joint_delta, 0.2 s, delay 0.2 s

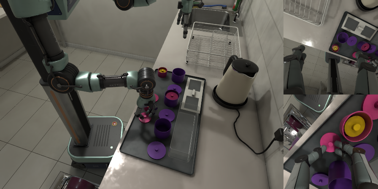R joints 0 9 94 9 -94 -31, 420 -291 37, 0 0 -100, 85 53 0, 20, tips 0 -19 146, 12 17 147, -12 18 147. L joints 49 -18 65 -13 -115 98, 619 88 291, 0 0 -100, 0 -100 0, 126, tips 0 75 145, 12 -74 147, -12 -74 147. Torso joints 944. Base. Camera 401 -802 726, 0 69 -73, 100 0 0

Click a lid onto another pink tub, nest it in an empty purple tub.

R500497486497514498501t500500500i500500500m500500500 B500500500
